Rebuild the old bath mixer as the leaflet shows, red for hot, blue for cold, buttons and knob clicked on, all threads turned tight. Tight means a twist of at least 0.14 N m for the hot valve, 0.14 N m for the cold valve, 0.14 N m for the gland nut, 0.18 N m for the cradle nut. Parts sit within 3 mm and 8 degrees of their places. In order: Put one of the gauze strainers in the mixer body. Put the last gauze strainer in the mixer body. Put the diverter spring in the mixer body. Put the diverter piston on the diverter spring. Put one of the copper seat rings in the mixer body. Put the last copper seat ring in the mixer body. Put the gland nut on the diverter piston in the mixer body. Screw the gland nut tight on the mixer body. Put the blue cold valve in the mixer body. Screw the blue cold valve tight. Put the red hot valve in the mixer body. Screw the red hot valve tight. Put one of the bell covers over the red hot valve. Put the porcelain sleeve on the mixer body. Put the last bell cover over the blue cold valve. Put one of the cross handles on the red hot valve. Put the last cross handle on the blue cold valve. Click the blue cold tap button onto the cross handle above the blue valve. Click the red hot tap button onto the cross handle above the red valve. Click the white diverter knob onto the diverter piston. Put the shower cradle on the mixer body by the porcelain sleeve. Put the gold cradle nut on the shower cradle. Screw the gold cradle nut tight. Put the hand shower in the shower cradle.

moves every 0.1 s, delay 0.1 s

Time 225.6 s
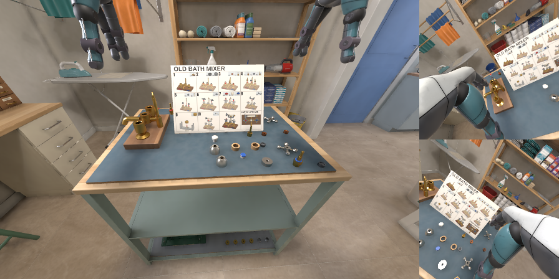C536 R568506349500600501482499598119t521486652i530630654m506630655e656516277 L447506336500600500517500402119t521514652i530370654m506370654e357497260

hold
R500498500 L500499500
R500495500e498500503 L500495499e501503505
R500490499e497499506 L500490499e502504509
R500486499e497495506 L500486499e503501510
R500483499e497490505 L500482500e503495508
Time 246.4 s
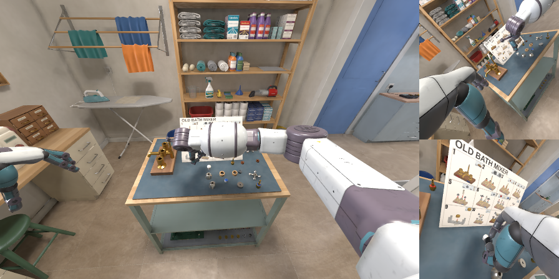C536 R483640393500600499557500582005t524540634i527574635m509555579e581573342 L376589316500600501466501406119t521514652i530370654m506370654e332538184

R442497512e441501507
R442496512501501500500e440499504
R442497511501501500500e439499501
R442498511t502507497m500501499e439499498
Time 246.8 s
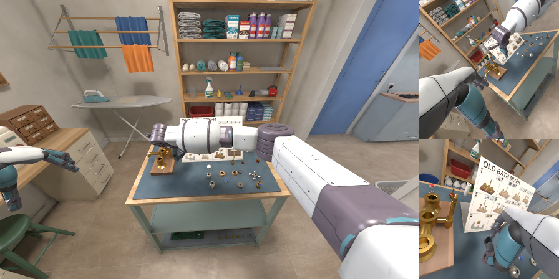C536 R459639399500600499558500581005t524540634i527574635m509555579e556573346 L376589316500600501466501406119t521514652i530370654m506370654e332538183

R442499512501501501500e438498494
R444500512e438498491
R449502511501501500500e441498488
R459506509e451500487
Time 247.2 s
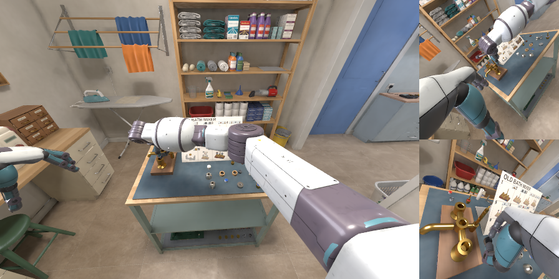C536 R436638404500600499559501580005t525540634i527575635m509556579e531573344 L376589316500600501466501406119t521514652i530370654m506370654e332538183

R471512507e465504489
R484514505502500501500e481506492
R495513502
R501507501
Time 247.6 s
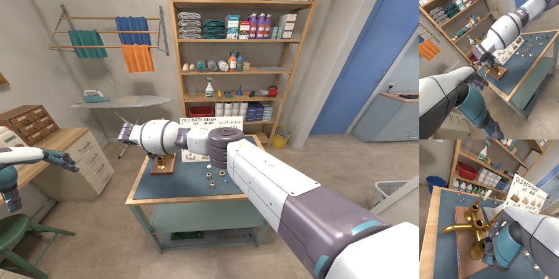C536 R425643406500600499560500580005t525540634i527575635m509556579e514573339 L377589316501600501466501406119t521514652i530370654m506370654e332538183

hold
hold
hold
R501503500
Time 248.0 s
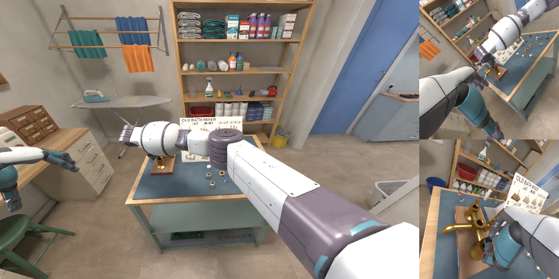C536 R425644406500600500560500580005t525540634i527575635m509556579e514574339 L376589316500600501466501406119t521514652i530370654m506370654e332538183

R503505499
R505507498
R505506499
R503505499
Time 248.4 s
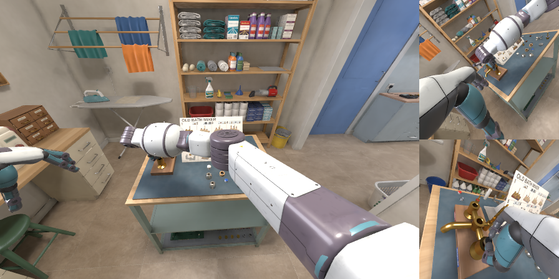C536 R426646405500600500560500580005t525540634i527575635m509556579e515576339 L376589316501600501466501406119t521514652i530370654m506370654e332538183

R500504500
R499504500
R499505500
R500504500
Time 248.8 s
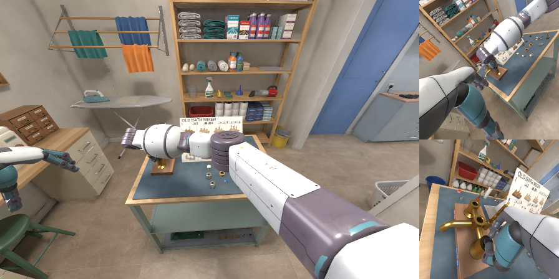C536 R427648405500600500560500580005t525540634i527575635m509556579e516577339 L376589316500600501466501406119t521514652i530370654m506370654e332538183

R500504500
hold
hold
hold
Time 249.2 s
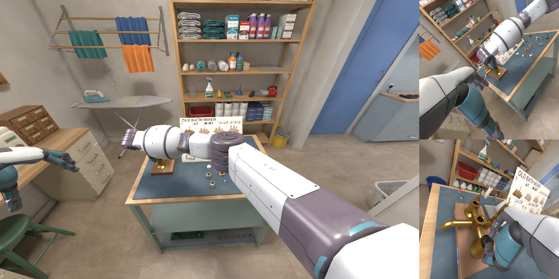C536 R426649406500600500560500580006t525540634i527575635m509556579e515577339 L376589316500600501466501406119t521514652i530370654m506370654e332538184

R500501500
R500499500
hold
R499500500
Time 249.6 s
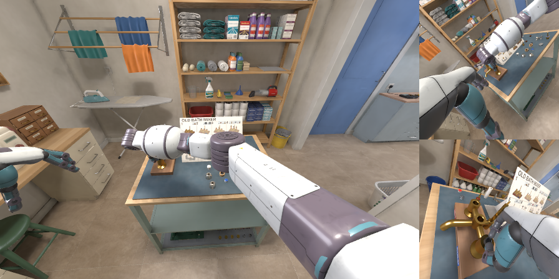C536 R427648405500600500560500580006t525540634i527575635m509556579e516577339 L376589316501600501466501406119t521514652i530370654m506370654e332538183

R499502499
R499503499
hold
hold
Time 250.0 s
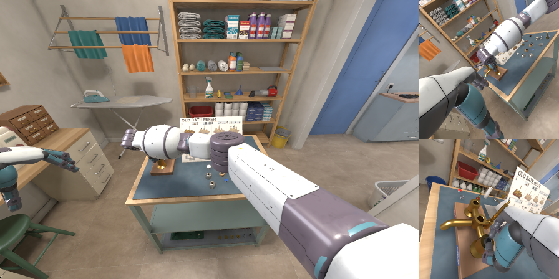C536 R426649405500600500560500580005t525540633i527575635m509556579e515577339 L376589316500600501466501406119t521514652i530370654m506370654e332538184

R500500500
R500499500
hold
hold
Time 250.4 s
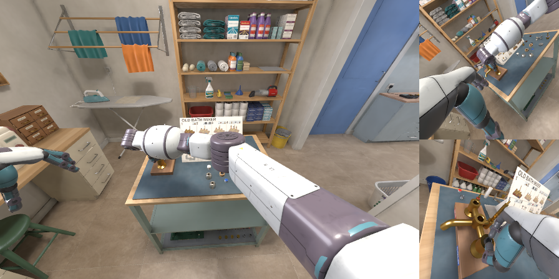C536 R426648405500600500560500580005t525540633i527575636m509556579e516577338 L376589316501600501466501406119t521514652i530370654m506370654e332538183

R501501500
R501503500
hold
hold
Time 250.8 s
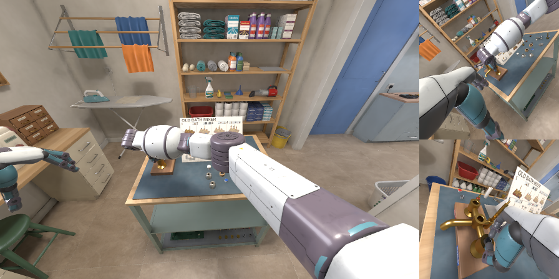C536 R427649405500600500560500580005t525540634i527575635m509556579e516578339 L376589316500600501466501406119t521514652i530370654m506370654e332538183

hold
R500500500
R499498500
hold
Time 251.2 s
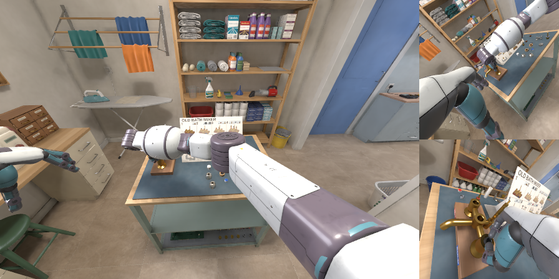C536 R427649405500600500560500580005t525540634i527575635m509556579e516578339 L376589316501600501466501406119t521514652i530370654m506370654e332538183

R499499499
R499502499
R499503499
hold
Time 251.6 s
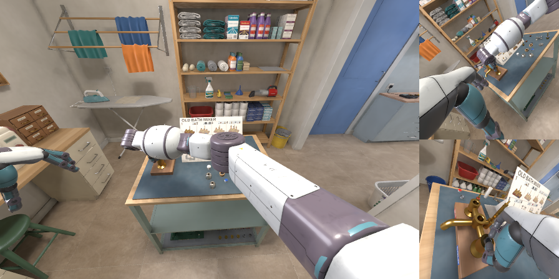C536 R426649405500600500560500580005t525540633i527575636m509556579e516578338 L376589316500600501466501406119t521514652i530370654m506370654e332538183

hold
R500500500
R500498500
hold
R501499501
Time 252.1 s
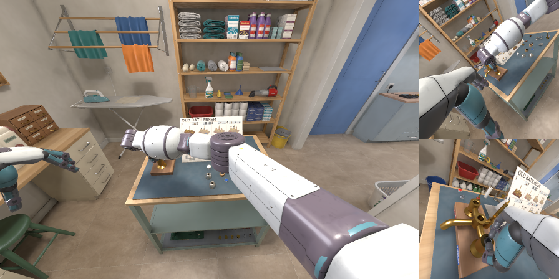C536 R426649404500600500560500580005t525540633i527575636m509556579e516578338 L376589316501600501466501406119t521514652i530370654m506370654e332538183

R501502500
R500503500
hold
hold
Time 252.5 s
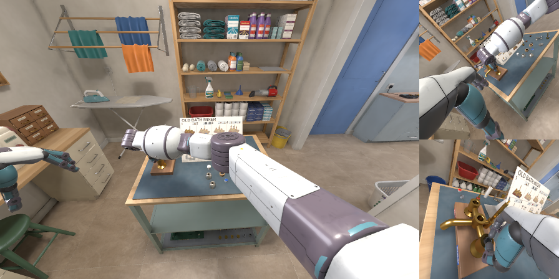C536 R427649405500600500560500580005t525540633i527575635m509556579e516578338 L376589316500600501466501406119t521514652i530370654m506370654e332538183

hold
Rt500503499i500497499
R500501500500499500500t499500500i500499500
R500501500500498500500t500499500i500501500
hold
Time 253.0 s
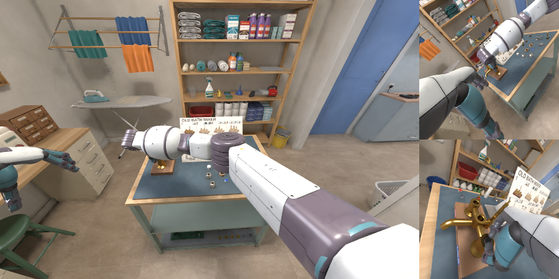C536 R426649405500600500559500581006t525540634i527575635m509556579e516578338 L376589316501600501466501406119t521514652i530370654m506370654e332538183

R500501500499499500500t500498500i500502500
Rt500498500i500503500e501496501
Rt500495500i499507501m500500501
Rt500494501i499509501m500499506
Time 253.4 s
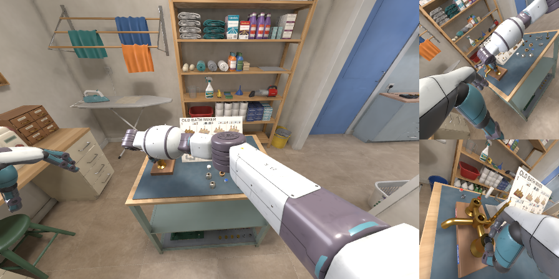C536 R426649404500600500558500581007t525538633i527576635m509556579e516577339 L376589316500600501466501406119t521514652i530370654m506370654e332538183

Rt499494501i498508501m500500507
Rt499497500i498507501m500500507
Rm500500507 Li499500500m500504500
Rt499500499m500499506 Li497500500m500529496
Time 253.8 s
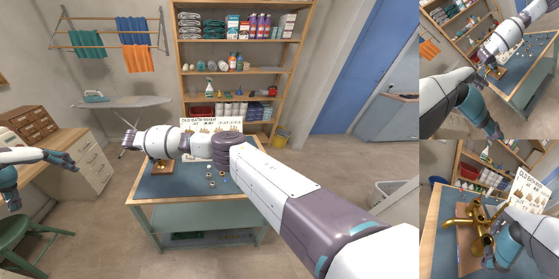C536 R426649404500600500558500581017t525533634i526583635m509556585e516577339 L376589316500600501466501406119t521514652i530370654m506370654e332538183

Rt500502499m500499505 Li494500499m501562475
R500501501500500500500t500502500 Li493500499m502564452
Ri499501501 Lm502542448
Rm500500501 Lm502517467
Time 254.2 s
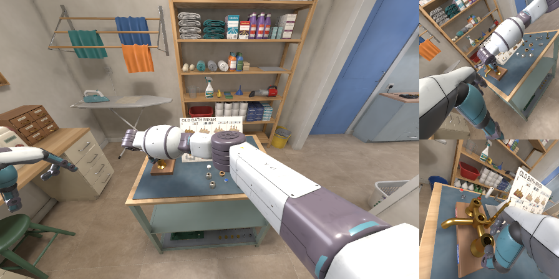C536 R426649404500600500558500581015t524534633i525585635m509555592e516577339 L376589316500600501466501406090t521514652i523371653m507437619e332538183

Ri500500502 Lm501505488
Lm500502493
Ri500500502
R501498500 Lt500497501i500510502m500500496
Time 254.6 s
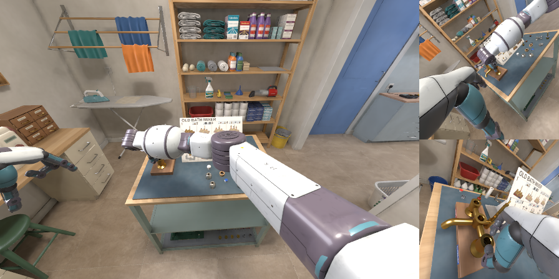C536 R426649405500600500558500581014t524535633i526583635m509555593e516577339 L376589316500600501466501406085t522514652i522371653m508445596e332538183

R503489500500499500500i500500501 Lt500494501i500513502
R509479498500498500500 L503501502t500491501i500515501
R523472494500494500500i500499499 L512504506t500490500i500512500
R538474488500491500500i500499499e556487516 L522508510499500501500t499490500i499511500
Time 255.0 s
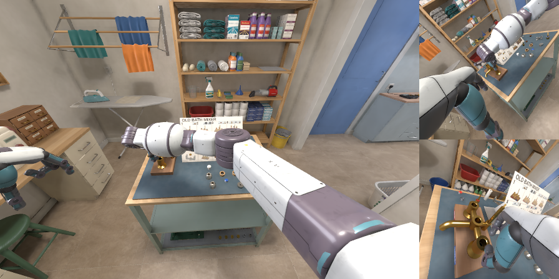C536 R429643404500600501556500583014t524535633i526584636m509555593e520575340 L377589316501600501466501406070t522506653i522386654m508445593e332538183

R550478485499489500500i500499499e569488515 L534513516t499489500i499510497
R554479485499488500500e572487512 L541515521t500489500i501511491
R555481485498487500500e573488507 L546518523t500489500i502510486
R554482483498487500500e572488502 L547519524t501490495i503509484
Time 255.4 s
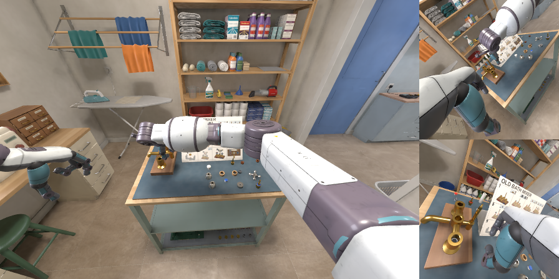C536 R448634398500600502542499591014t524535633i526583635m509555593e545570346 L391594323500600500466500406049t521493653i522401649m508445593e329543195

R554481483499487500500e571487498 L548519524t502489487i502509489
R555482483499487500500e569487494 L548519524t503490483i502509495
R555484483498487500500e569487489 L549520523t502491485i501503499
R555482483498487500500e568486485 L549519524501500500500t500492491i500504500
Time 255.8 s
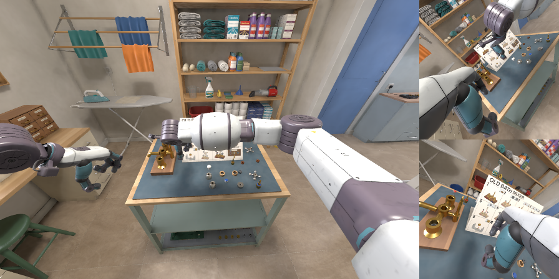C536 R470627390500600501525499597014t524534633i526583635m509555593e574565345 L410602332500600499466499406030t524479639i525412635m508445593e329553216

R555481483499487500500e567485481 L549519524t500491496i500503500
R556483483499487500500e567487476 L548520524t499501502i500502499m500500499
R555482484499487500500e566486472 L548519524t500497500i501507497m500500497
R555481484499487500500e565485467 L548519524t500499499i500501500m500501500
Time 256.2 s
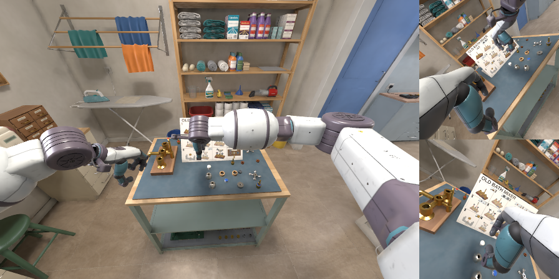C536 R492619383500600501507499600014t524534633i526583635m509555593e601560338 L430610342500600500466500406022t524473635i525415635m508445593e334565239

R555483483499487500500e563486462 L549520524t501494498m500500501
R556482483499487500500e562487457 L549518524t501493498i501503500m500501500
R556482483499487500500e560487453 L549519524t500501500i500499501m500500501
R556484483499487500500e557488449 L548521523t500501500i500500501
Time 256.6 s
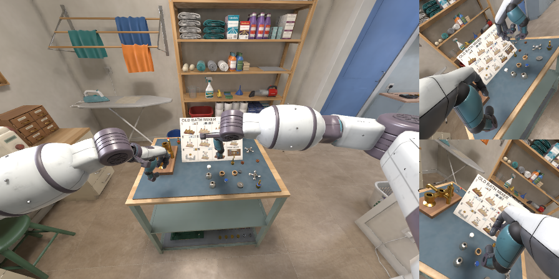C536 R514612376500600501488499599014t524534633i526583635m509555593e627554323 L450618352500600500466500406014t524467633i526419634m508446592e344575261

R555482483499487500500e554488445 L548520524t500501501i499497501
R555481483499487500500e551488441 L548519524
R555483483499487500500e546490439 L548520523
R555482484499487501500e541491437 L548520523
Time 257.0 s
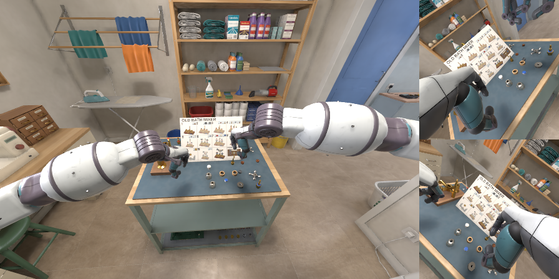C536 R533606370500600501473499596014t524534633i526583635m509555593e649549301 L467625361500600499466499406016t524468633i526416635m508446593e358584279

R555481484499487501500 L548519524
R556482484499487501500 L548520524
R556483484499487500500 L548520524e543514531
R554483485500488500500 L548519525e543511529
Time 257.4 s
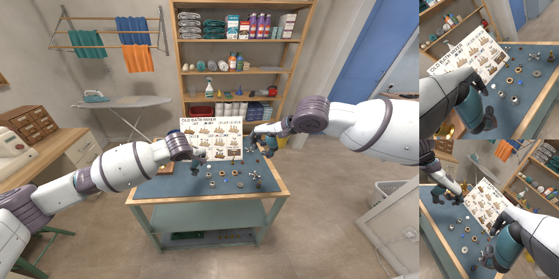C536 R558598362500600500453500588014t524534633i526583635m509555593e663546275 L489634371500600499466499406016t524467634i525416635m508446593e375591294

R550483486500489500500 L548519524e545511526
R544485488499490500500 L548519524e546512523
R535489490499491500500 L547520524e547511521
R525493493499494500500 L547521525e547510519
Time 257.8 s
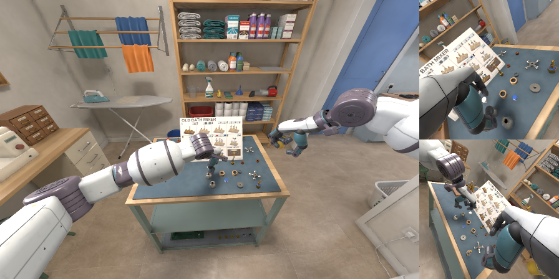C536 R577591356500600501440499580014t524534633i526583635m509555593e670545254 L509641381500600499466499406016t524467634i525416635m508446593e394596305

R516495497499497500500 L547521525e548509517
R508497499499498500500 L547520525e549508516
R503499500 L547522524e550507513
L545523523e549506511
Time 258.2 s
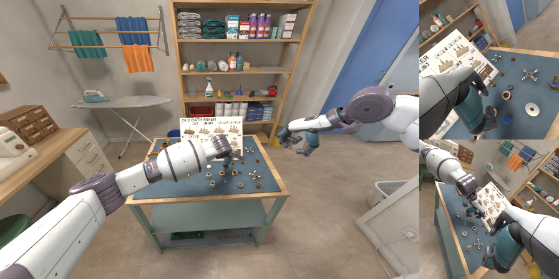C536 R582590354500600500436500577014t524534633i526583635m509555593e671544247 L526648390499600499466499406016t524467634i525416635m508446593e414599312

L541521521e546505507
L533522517e539506504
L522522511
L511521507
